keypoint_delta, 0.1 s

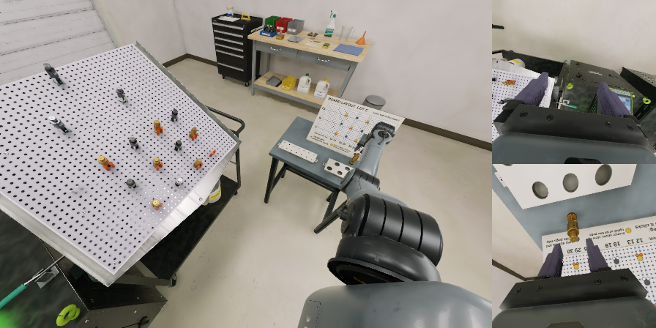R 658 691 631, 19 94 28, -83 0 56, 45. L -325 272 -187, 0 100 0, -51 0 -86, 94. Base. Head -60 52. Camera 1610, 0 79 61, 100 0 0

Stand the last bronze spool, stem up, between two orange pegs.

R500522501 L500500500 B500500500 E501500
